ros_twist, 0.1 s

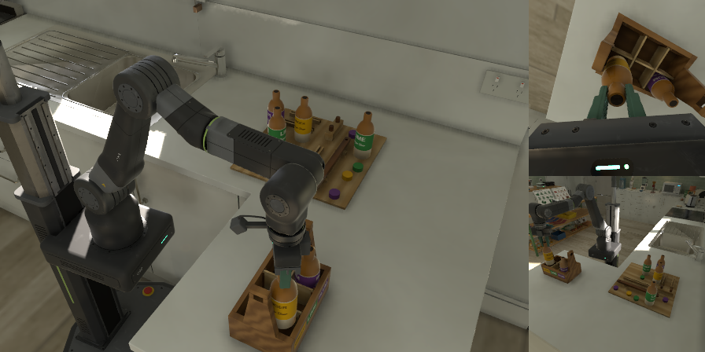R 630 -154 1138, 0 0 -100, -43 90 0, 25. Camera 827 -724 1924, -29 70 -65, 92 39 0

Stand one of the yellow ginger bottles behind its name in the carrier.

twist: {linear: {x: 0.001, y: 0.000, z: -0.102}, angular: {x: 0.00, y: 0.00, z: 0.00}}
gripper: {position: 0.000}
